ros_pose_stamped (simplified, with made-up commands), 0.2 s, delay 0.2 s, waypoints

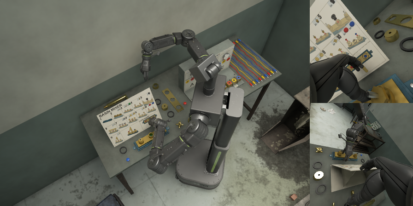R 483 -200 341, 0 0 -100, -2 100 0, 70, tips 12 -2 105, 20 80 105, 5 80 105, -8 34 56, -18 33 49. L 384 51 76, 0 0 -100, -78 63 0, 59, tips 8 -3 104, 20 -75 105, 5 -75 105, -8 -34 55, -18 -33 50. Base. Camera 57 791 1692, 20 -49 -85, -96 -26 -8
right_pose: {position: {x: 0.4832, y: -0.1996, z: 0.3413}, orientation: {x: -0.009, y: 1.000, z: -0.001, w: 0.000}}
right_gripper: {position: 0.0699}
right_thumb: {thumb_x: 0.0122, thumb_y: -0.0023, thumb_z: 0.1046}
right_index: {index_x: 0.0199, index_y: 0.0803, index_z: 0.1054}
right_middle: {middle_x: 0.0052, middle_y: 0.0803, middle_z: 0.1053}
right_ring: {ring_x: -0.0085, ring_y: 0.0336, ring_z: 0.0556}
right_little: {little_x: -0.0183, little_y: 0.0334, little_z: 0.0494}
left_pose: {position: {x: 0.3835, y: 0.0510, z: 0.0759}, orientation: {x: -0.433, y: 0.901, z: 0.000, w: 0.001}}
left_gripper: {position: 0.0592}
left_thumb: {thumb_x: 0.0081, thumb_y: -0.0034, thumb_z: 0.1037}
left_index: {index_x: 0.0199, index_y: -0.0752, index_z: 0.1053}
left_middle: {middle_x: 0.0053, middle_y: -0.0752, middle_z: 0.1048}
left_ring: {ring_x: -0.0080, ring_y: -0.0343, ring_z: 0.0554}
left_little: {little_x: -0.0178, little_y: -0.0331, little_z: 0.0501}
base: {forward: 0.0000, left: 0.0000, turn_left: 0.000}

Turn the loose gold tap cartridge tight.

right_pose: {position: {x: 0.4830, y: -0.1997, z: 0.3414}, orientation: {x: -0.009, y: 1.000, z: -0.003, w: -0.002}}
right_gripper: {position: 0.0703}
right_thumb: {thumb_x: 0.0118, thumb_y: -0.0030, thumb_z: 0.1042}
right_index: {index_x: 0.0202, index_y: 0.0802, index_z: 0.1054}
right_middle: {middle_x: 0.0049, middle_y: 0.0812, middle_z: 0.1053}
right_ring: {ring_x: -0.0085, ring_y: 0.0345, ring_z: 0.0549}
right_little: {little_x: -0.0181, little_y: 0.0334, little_z: 0.0493}
left_pose: {position: {x: 0.3742, y: 0.0325, z: 0.0758}, orientation: {x: -0.430, y: 0.903, z: -0.001, w: 0.000}}
left_gripper: {position: 0.0594}
left_thumb: {thumb_x: 0.0162, thumb_y: -0.0026, thumb_z: 0.1048}
left_middle: {middle_x: 0.0052, middle_y: -0.0754, middle_z: 0.1048}
left_little: {little_x: -0.0174, little_y: -0.0333, little_z: 0.0495}
base: {forward: 0.0002, left: -0.0004, turn_left: 0.000}
